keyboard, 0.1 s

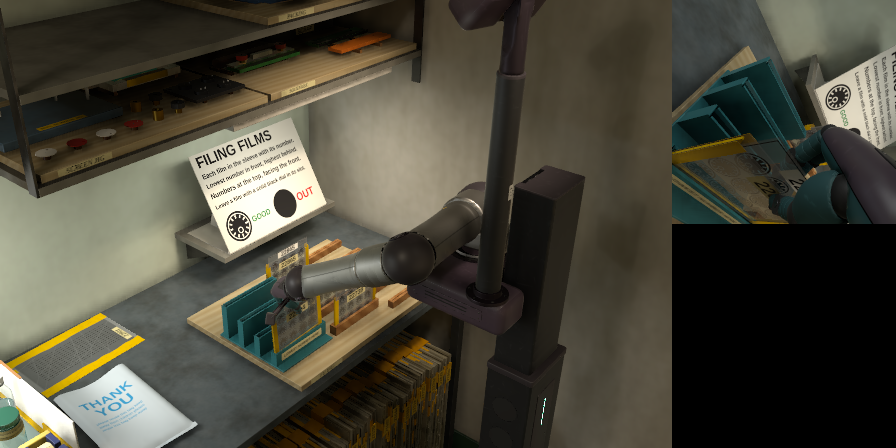R -106 1115 1598, 30 86 40, -71 -7 70, 1, tips 14 37 124, 25 52 125, 6 54 125, -10 43 56, -22 42 51. Camera 1275, 0 48 88, 100 0 0

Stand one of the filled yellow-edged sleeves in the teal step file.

> d1 f7 w1 k1 j1 x1
